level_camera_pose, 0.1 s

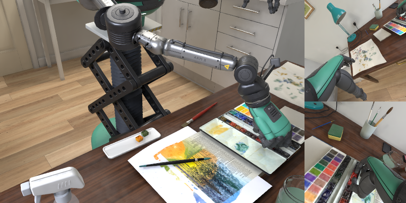R 305 478 541, 5 96 26, 65 17 -74, 5, tips 17 31 108, 18 59 108, 6 44 66, -10 41 59, -22 41 53. L 420 271 1098, 0 100 0, -72 0 69, 96, tips 15 12 123, 21 -106 124, 4 -106 125, -13 -107 122, -28 -104 102. Base. Camera 1270, 0 55 84, 100 0 0
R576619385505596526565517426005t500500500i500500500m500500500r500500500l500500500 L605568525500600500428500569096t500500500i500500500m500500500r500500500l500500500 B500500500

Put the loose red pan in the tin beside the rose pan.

R576621385505596526565517426000t500503499i500496498m500500501r500499501
